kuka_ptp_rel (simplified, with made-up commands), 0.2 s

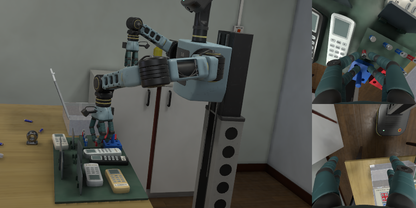R joints 111 109 -83 131 -77 115 114, 272 -420 272, 0 0 -100, 0 100 0, 112, tips 19 -66 131, 19 66 131, -19 66 131, -19 -66 131. L joints 88 37 -107 104 -96 73 8, 440 119 50, 0 1 -100, 50 -87 -1, 16, tips 19 16 131, 19 -16 131, -19 -16 131, -19 16 131. Torso joints 641. Base. Camera 539 1479 525, -21 -95 -23, -98 19 10

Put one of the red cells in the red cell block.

L: GRIP(14.2)
L: SET_thumb({thumb_x 0.0, thumb_y -3.4, thumb_z -1.2})
L: SET_index({index_x 0.0, index_y 2.2, index_z -0.1})
L: SET_middle({middle_x 0.0, middle_y 2.2, middle_z -0.1})
L: SET_ring({ring_x 0.0, ring_y -2.2, ring_z -0.1})
